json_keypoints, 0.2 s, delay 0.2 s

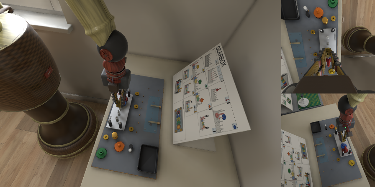R 574 -120 108, 0 0 -100, -100 7 0, 17. Base. Camera 661 -419 606, 0 57 -82, 99 8 6
{"arm": {"points": [574.3, -119.8, 227.9, 592.2, -121.1, 107.8, 555.8, -118.4, 107.9]}, "base": [0.0, 0.0, 0.000]}

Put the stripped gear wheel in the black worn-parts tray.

{"arm": {"points": [590.3, -141.0, 237.7, 605.1, -142.0, 117.6, 574.2, -139.7, 117.8]}, "base": [0.2, 0.0, 0.000]}
